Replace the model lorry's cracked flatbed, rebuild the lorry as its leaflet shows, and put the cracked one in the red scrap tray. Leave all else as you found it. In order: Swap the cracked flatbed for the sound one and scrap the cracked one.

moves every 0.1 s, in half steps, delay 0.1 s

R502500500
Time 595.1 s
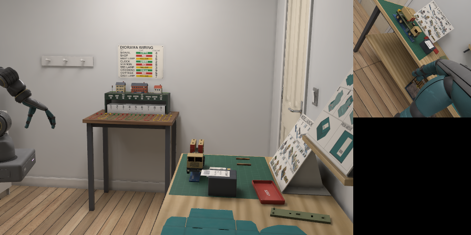C510 R367576629500600500599500513080t513490603i518589604m503590605e276526665

R502494500
R502482500e500482500
R502462500e500464500
R502444500e500448500
R502436500e500446500
R502440500e500446500
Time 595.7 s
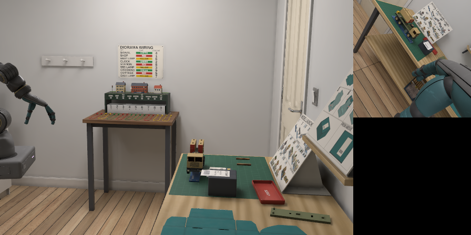C510 R367571629500600500599500513080t513490603i518589604m503590605e276521665

R502444500e500446500
R502452500e500446500
R502466500e500452500
hold
hold
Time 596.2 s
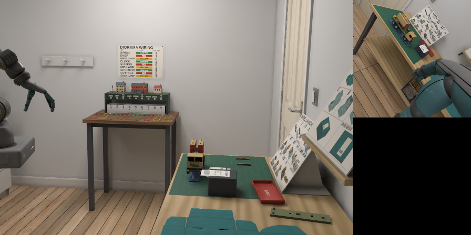C510 R367559629500600500599500513080t513490603i518589604m503590605e276509665

hold
hold
hold
hold
B504500499
B511500497
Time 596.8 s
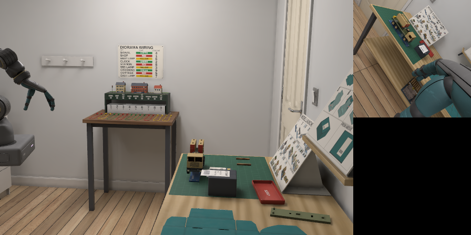C510 R367559629500600500599500513080t513490603i518589604m503590605e276508665

B520499494
B529499492
B537498490
B545498488
B553497485
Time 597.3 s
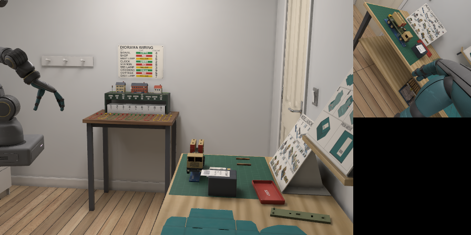C510 R379559628500600500599500511080t513490603i518589604m503590605e287508666

R504500499 B560497483
B565497482
B569497481
B573496480
B576496479
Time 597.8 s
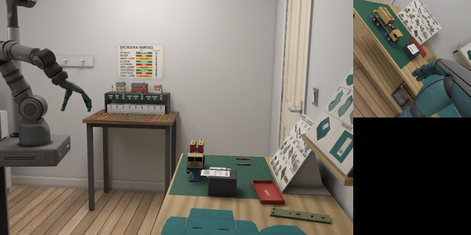C510 R407559625500600500600500505080t513490603i518589604m503590605e316508668

B578496478
B578496478
B578496479
B576496479
B573496480
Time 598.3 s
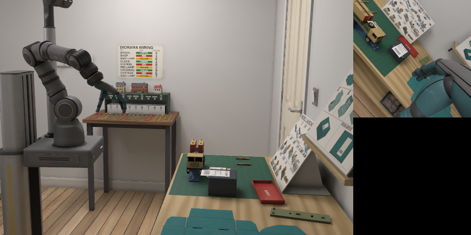C510 R442559619500600500600500497080t513490603i518589604m503590605e353508669

B569496481
B564497482
B558497483
B552498485
B545498488
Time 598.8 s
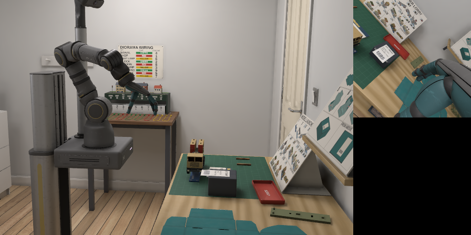C510 R470559612500600500600500491080t513490603i518589604m503590605e386508667

B536498490
B527498493
B519499495
hold
hold
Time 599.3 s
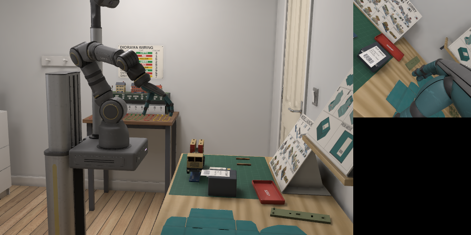C510 R483559608500600500599500488080t513490603i518589604m503590605e403508665

hold
hold
hold
hold
hold
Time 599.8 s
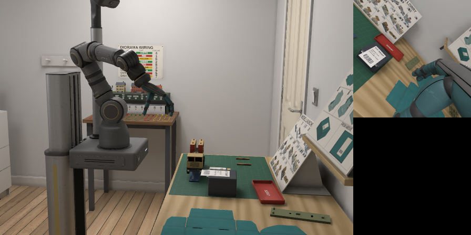C510 R483559608500600500599500488080t513490603i518589604m503590605e403508665

hold
R504500500
R513504505500502504500
R525508513500504509500e515494495
R543514522498508516500e525490491
R559520533497512519500e532486488
R576526547494514520500e545482488
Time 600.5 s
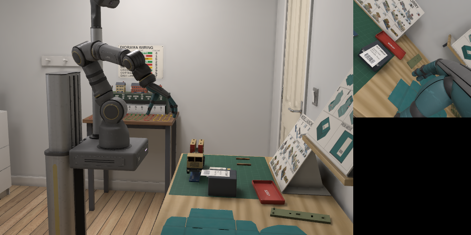C510 R487560610494600500599506485080t513490603i518589604m503590605e406507664

R591532560489516520500e555480491
R603536578486516517500e565480493
R612540597483516512500e571480497
R617544618482512504500e574482504
R616550641482508495500e577486509
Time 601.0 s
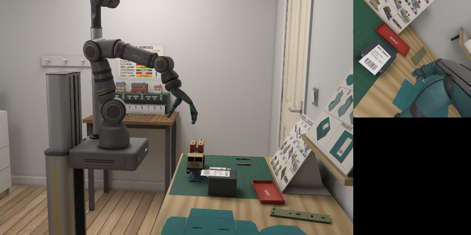C510 R507567626480598492595517473080t513490603i518589604m503590605e418503662

R608556662485502487500e576490518
R595560681492496482500e572494524
R575566696497490479500
R555568704506484480500
R530570704513482481500
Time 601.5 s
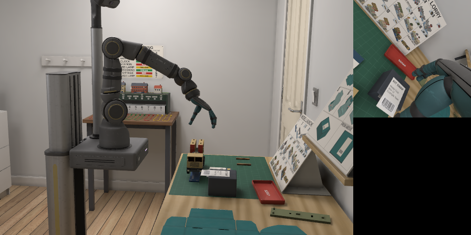C510 R529580662490598483596505473080t513490603i518589604m503590605e435500666

R506566693519482485500
R488562672520482491500
R476554647520484495500
R473544615518486496500
R477530581514490498500
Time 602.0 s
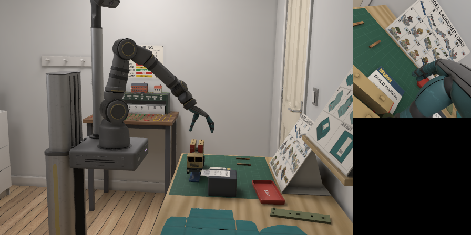C510 R529594701499600495599500486080t513490603i518589604m503590605e445502674

R485518544
hold
R499502503
hold
hold
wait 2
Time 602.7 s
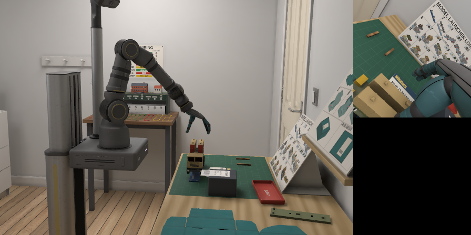C510 R526597710500600500599500489080t513490603i518589604m503590605e447502677

R500498496
R502498495
hold
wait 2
R498526496501500502500t500501501i500499501m500498500
R498554495t500505501i500495501m500495500
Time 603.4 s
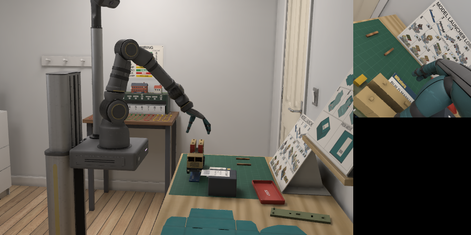C510 R526597709500600500599500489080t513490603i518589604m503590605e447502677

R497590493t500504501i500495501m500495500
R498602496t500505501i500497500m500495500
R499592498i500500499
R500568500t500505500i500499499m500495500
R499538498t500509500i500496498m500491500
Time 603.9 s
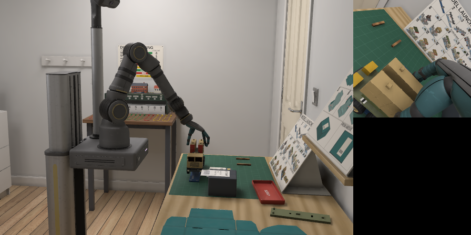C510 R526614709499600500599501489073t513496605i517580607m503583605e456506684

Rt500511500i500506498m500488500
R501504497t500511500i500510498m500488500
Rt500507500m500488500
Rt500502500i500497500m500500499
Rt500507500i500491501m500499499
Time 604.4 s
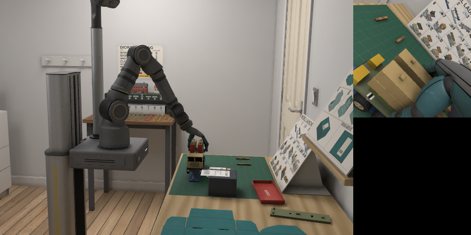C510 R526619709499600500599501489062t513504605i518586605m503573606e459508686

Rt500512500i500489501m500498499
Rt499511500i500494501
Rt499511499i500496500m500493499
Ri500498500
hold
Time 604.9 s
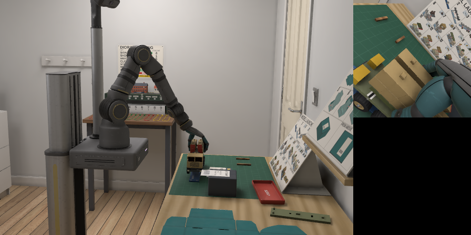C510 R526619709499600500599501489056t513507605i517576606m503575605e459508686

Ri500499500
Rm501493500
R499496498
R500484500
R500470504
R502466523
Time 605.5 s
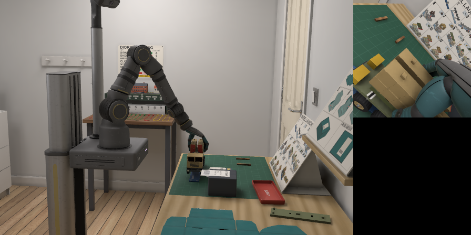C510 R526618709499600500599501489056t513507604i517576606m504575605e459508686

R501470550
R501484585
R500496612
R500506627
R500512632
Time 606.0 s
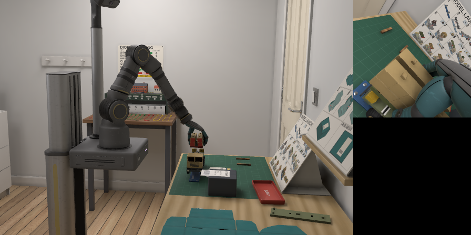C510 R526613721499600500599501489056t513507604i517576606m504575605e458508688

R500524627502500499500
R500538621
R499564606
R500584588
R499600557
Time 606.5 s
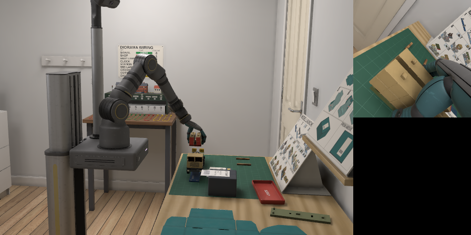C510 R526620749499600500599501489056t513507604i517576606m504575605e466519702

R501598532502498499500
R500578511
R503552501
R501526497
hold
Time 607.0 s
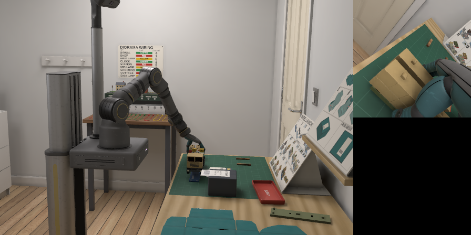C510 R526638757499600500599501489056t513507604i517576606m504575605e470533713

hold
hold
Rt500505500i500499500m500496500
R501498497t499500500i500499500m500499500
Rt500499500i500501500m500501500
Rt500499500i500502500m500502500
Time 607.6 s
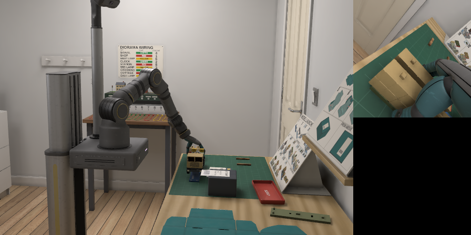C510 R526640757500600500599500490057t513506604i517576606m504575605e470534713

Rt500498500i500503500m500503500
Rt500497500i500504500m500503500
Rt500493500i500506500m500503500
Ri500505500
hold
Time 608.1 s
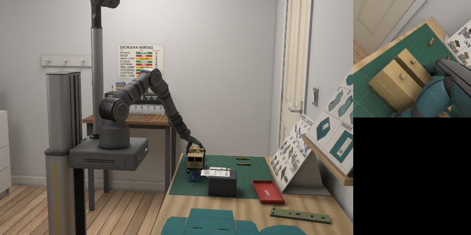C510 R526640757499600500599501489068t513500604i518584606m504580605e470534713

Ri500501500
hold
R499488498
R499464498
R500434491
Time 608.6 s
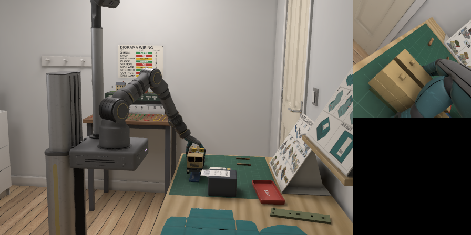C510 R526639757499600500599501489072t513498604i518585606m504580605e470534713

R501406473i500499500
R501394449t500499500m500502500
R499402419i500498500
R499422395i500501499m500501500
R498448378i500501499
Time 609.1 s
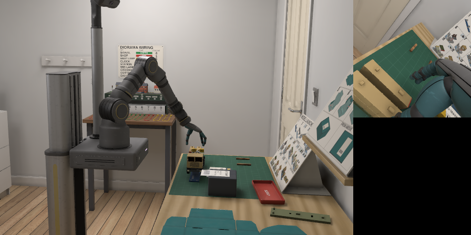C510 R526620748500600501599500490071t513497604i517580607m504582605e465520703

R500468368i500501499
R498480365498502501500i500501499
R497484363i500504498
R497484363i500501499
R499486371i500502499
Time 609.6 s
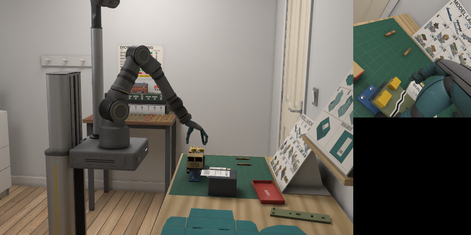C510 R525613720500600500599500489070t513497604i517577607m504582605e458508689

R498490393i501505498
R498494422i501506498
R498496457i500506498
R500498480i500501499
Ri500504498
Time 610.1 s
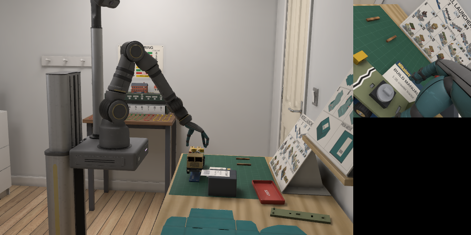C510 R525611701500600500599500489070t513497604i517578607m504582605e453504680

Ri500501499
Ri500505498
Ri500505498
R502502499i500506498
R502514499
R504534498i500501499
R502554499502502499500i501504498
